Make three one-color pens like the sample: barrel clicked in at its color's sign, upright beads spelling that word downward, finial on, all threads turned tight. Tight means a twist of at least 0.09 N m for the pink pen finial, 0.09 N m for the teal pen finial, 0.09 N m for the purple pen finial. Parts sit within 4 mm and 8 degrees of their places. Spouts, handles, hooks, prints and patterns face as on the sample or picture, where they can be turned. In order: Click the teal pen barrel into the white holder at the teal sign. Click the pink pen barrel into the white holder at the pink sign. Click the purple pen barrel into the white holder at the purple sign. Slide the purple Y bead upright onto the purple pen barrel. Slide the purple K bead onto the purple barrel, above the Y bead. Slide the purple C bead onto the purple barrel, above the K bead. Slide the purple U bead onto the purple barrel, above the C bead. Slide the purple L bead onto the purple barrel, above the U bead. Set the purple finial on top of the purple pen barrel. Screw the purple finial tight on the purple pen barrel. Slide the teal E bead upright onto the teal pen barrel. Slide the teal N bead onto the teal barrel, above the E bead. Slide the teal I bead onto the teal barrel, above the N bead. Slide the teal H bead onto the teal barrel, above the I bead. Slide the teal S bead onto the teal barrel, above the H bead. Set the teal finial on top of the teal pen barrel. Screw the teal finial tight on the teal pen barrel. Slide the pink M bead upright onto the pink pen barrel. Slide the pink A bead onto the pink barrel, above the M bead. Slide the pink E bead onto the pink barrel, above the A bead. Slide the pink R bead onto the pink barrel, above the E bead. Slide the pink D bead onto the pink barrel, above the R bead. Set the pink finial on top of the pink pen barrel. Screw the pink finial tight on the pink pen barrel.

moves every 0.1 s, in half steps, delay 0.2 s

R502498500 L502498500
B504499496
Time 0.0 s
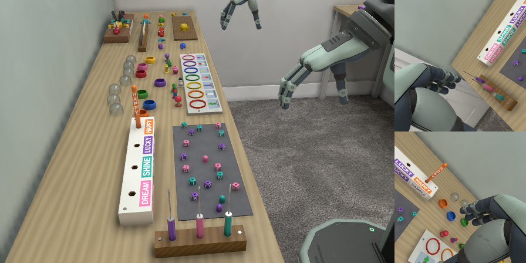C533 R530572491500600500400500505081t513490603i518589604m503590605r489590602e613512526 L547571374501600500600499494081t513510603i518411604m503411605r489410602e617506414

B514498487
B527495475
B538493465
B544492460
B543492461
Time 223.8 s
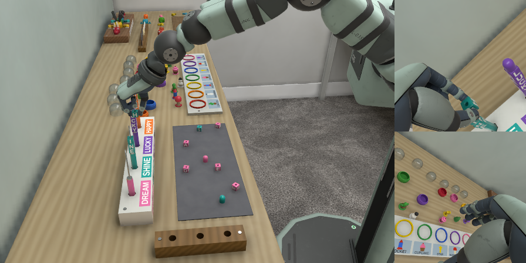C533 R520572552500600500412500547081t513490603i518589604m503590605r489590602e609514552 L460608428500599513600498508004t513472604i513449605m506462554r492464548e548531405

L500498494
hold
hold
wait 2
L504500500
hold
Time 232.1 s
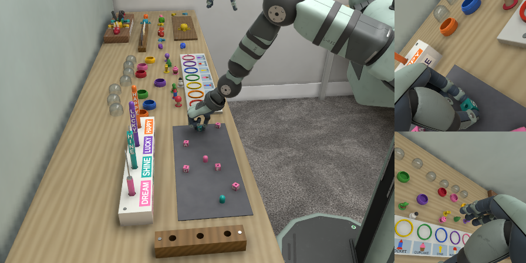C533 R520572552500600500412500547081t513490603i518589604m503590605r489590602e609514552 L501653482504599512598498480004t513474605i514451606m506463560r492466553e547546438

hold
Lt501491498m500500497r500500498
L500498496
hold
Lr500499499
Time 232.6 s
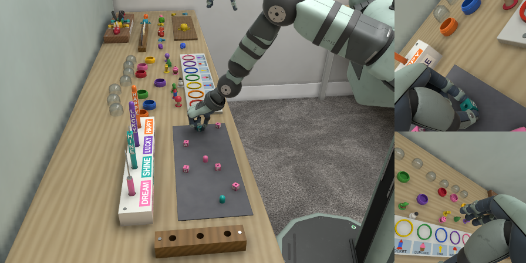C533 R520572552500600500412500547081t513490603i518589604m503590605r489590602e609514552 L501653482504599512598498480004t512474605i513451606m506463556r492466550e547546438

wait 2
L500486498
L500472496r500499499
L493452484500498500500
L481438469500496500500
L464432450502492500500
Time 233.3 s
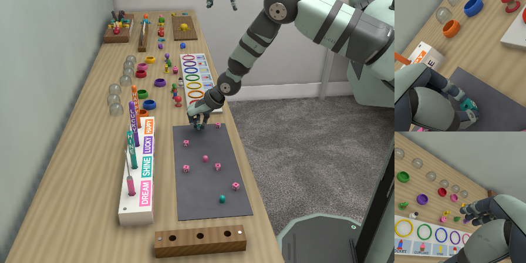C533 R520572552500600500412500547081t513490603i518589604m503590605r489590602e609514552 L501650481504599512598499480004t512474605i513451606m506463555r492465549e547544438

L455434434500488500500e501464444
L449436426500486500500
L449436428500486500500
L449436430500488500500
L449436428500488500500
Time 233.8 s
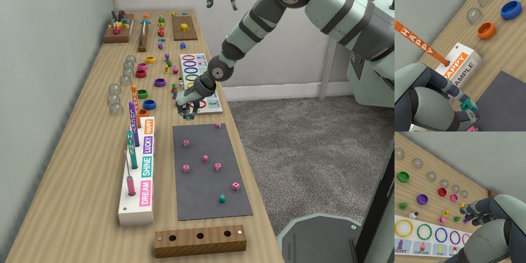C533 R520572552500600500412500547081t513490603i518589604m503590605r489590602e609514552 L491634469503599512599499488004t512474605i513451606m506463555r492464548e549533426

L449438428500488500500
L449438428500486500500
L449440430500486500500
L449442428500486500500
L446454421500486500500
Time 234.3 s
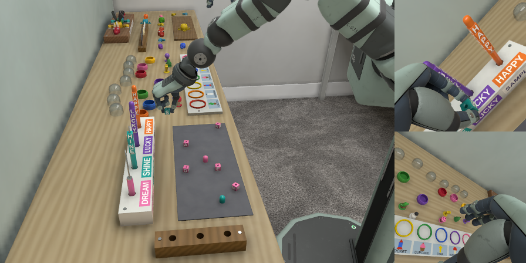C533 R520572552500600500412500547081t513490603i518589604m503590605r489590602e609514552 L477618450502599513600498500004t512474605i513451606m506463555r492464548e551527414

L444468419500486502500
L444488421500486502500
L449500430500488500500t502490497
L464504448500492500500
L480502467498494500500
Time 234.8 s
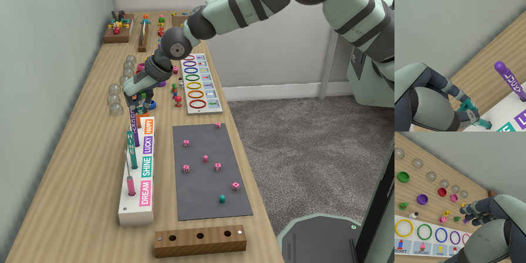C533 R520572552500600500412500547081t513490603i518589604m503590605r489590602e609514552 L462608431499599513599499512004t512474605i513451606m506463555r492464548e549529407

L495500486
L500498498500498502500
hold
hold
hold
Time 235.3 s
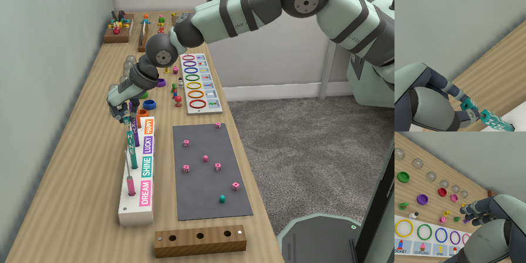C533 R520572552500600500412500547081t513490603i518589604m503590605r489590602e609514552 L456608423499599512599499517004t513473605i513451606m506463555r492464548e547533406

hold
L504498500
L504498502
hold
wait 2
L506506496
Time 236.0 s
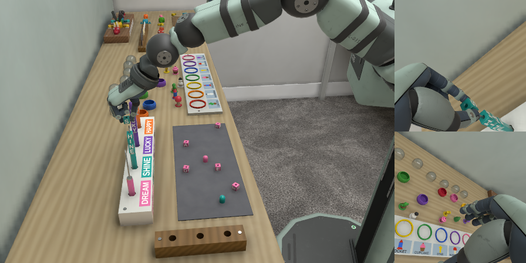C533 R520572552500600500412500547081t513490603i518589604m503590605r489590602e609514552 L456609423499599513598499517004t513473605i513451606m506463555r492464548e547533406

L510512496500498500500
L508516496
L504518498
L502522498
L502522500
L502516500
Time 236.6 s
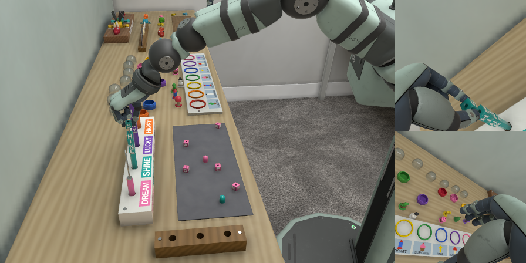C533 R520572552500600500412500547081t513490603i518589604m503590605r489590602e609514552 L457612423499599513598499518004t513473605i513451606m506463555r492464548e546534406

L504508500t500493498i501507498
L504502498t500498499i500502499
Lt500501500i500499500
hold
Lt500501500i500499500
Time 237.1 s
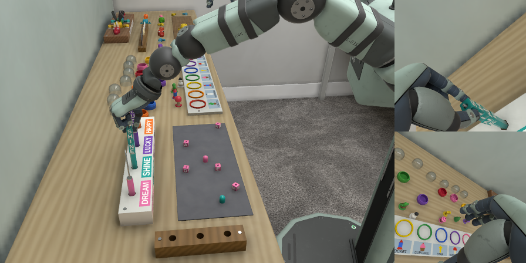C533 R520572552500600500412500547081t513490603i518589604m503590605r489590602e609514552 L457615423499599513598499518005t513474605i513451606m506463555r492464548e545535406

Li500499500
Lt500503500i499497500
Lt500506500i499492500m500500502r500501502
Lt500506500m500502503r500501504
L502498500t500503500m500502504r500502505
Lm500502504r500501505
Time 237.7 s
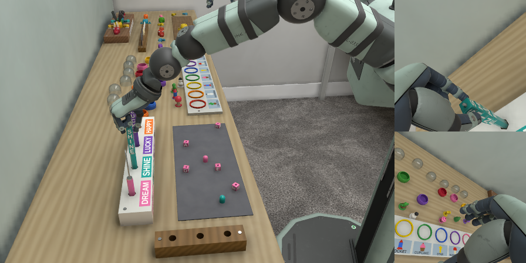C533 R520572552500600500412500547081t513490603i518589604m503590605r489590602e609514552 L457616423499599513598499518012t513479605i512445606m506463555r492465549e545536406

Lm500500502
Lm500500502r500500502
hold
Lm499500502r500500501
hold
Lm500499501
Lm500499501
hold
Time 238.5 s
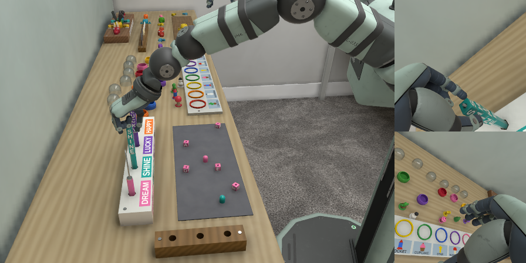C533 R520572552500600500412500547081t513490603i518589604m503590605r489590602e609514552 L457616423499599513598499518016t513481605i512441606m505464561r492466555e545536406

hold
Lt500503500i500496500
Lt500512501i500486501
Lt500522500i500477499
Lt500526499i501475498
Lt500520498i501483497
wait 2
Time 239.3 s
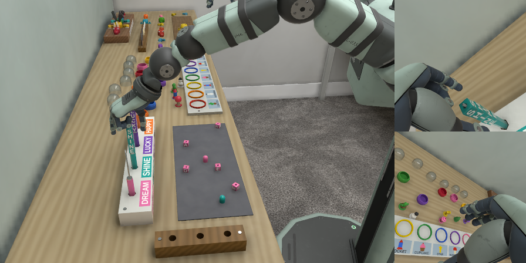C533 R520572552500600500412500547081t513490603i518589604m503590605r489590602e609514552 L457616423499599513598499518045t513499605i512420606m505464562r492466556e545536406

hold
L502486500t500499500i500502500
L506474498t500496501i500505501
L522464491498502500500t500493501i500508501
L543466482496506500500t500491497i500509496
